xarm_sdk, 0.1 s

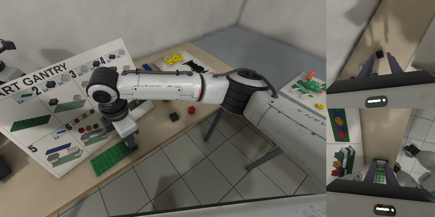R 374 92 835, 0 0 -100, -85 -53 0, 30. L 585 471 867, 15 -6 -99, -33 -94 0, 48. Base. Head -6 52. Camera 145 -7 1292, 62 -6 -78, -10 -100 0
right.set_servo_cartesian([374.3, 92.1, 835.3, 179.8, 0.0, -57.8])
right.set_gripper_position(201)
left.set_servo_cartesian([584.9, 471.0, 867.1, 179.8, -9.3, -19.5])
left.set_gripper_position(321)
base.move(0.0, 0.0, 0.0)
head.move(-5.7, 51.6)

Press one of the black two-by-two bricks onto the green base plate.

right.set_servo_cartesian([374.3, 92.1, 835.5, 179.7, 0.0, -57.8])
right.set_gripper_position(104)
left.set_servo_cartesian([588.5, 473.5, 857.2, 180.0, -9.7, -19.1])
base.move(-0.1, -0.1, 0.0)
